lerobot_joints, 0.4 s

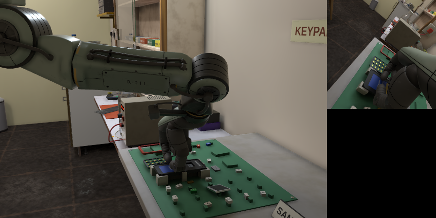R joints 6 10 75 37 -98 -109, 467 74 25, -1 3 -100, -23 97 3, 3, tips 22 40 128, 24 71 130, 8 52 88, -13 48 78. Torso joints 826. Base. Camera 397 -592 342, 7 96 -26, 100 -8 -1
{"j1.pos": 6.4, "j2.pos": 9.5, "j3.pos": 74.6, "j4.pos": 36.7, "j5.pos": -97.6, "j6.pos": -108.8, "grip.pos": 3, "thumb_x.pos": 22.3, "thumb_y.pos": 39.6, "thumb_z.pos": 127.9, "index_x.pos": 24.1, "index_y.pos": 71.5, "index_z.pos": 130.0, "middle_x.pos": 7.6, "middle_y.pos": 52.2, "middle_z.pos": 87.8, "ring_x.pos": -13.4, "ring_y.pos": 48.4, "ring_z.pos": 78.3, "t1.pos": 825.9, "forward.pos": 0.0, "left.pos": 0.0, "turn_left.pos": 0.0}

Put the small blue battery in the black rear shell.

{"j1.pos": 6.1, "j2.pos": 10.0, "j3.pos": 71.7, "j4.pos": 36.4, "j5.pos": -95.3, "j6.pos": -110.1, "grip.pos": 3, "thumb_x.pos": 22.3, "thumb_y.pos": 39.9, "thumb_z.pos": 128.5, "index_x.pos": 23.9, "index_y.pos": 73.3, "index_z.pos": 130.5, "middle_x.pos": 7.5, "middle_y.pos": 52.5, "middle_z.pos": 90.1, "ring_x.pos": -13.4, "ring_y.pos": 47.9, "ring_z.pos": 79.5, "t1.pos": 825.8, "forward.pos": 0.0, "left.pos": 0.0, "turn_left.pos": 0.0}
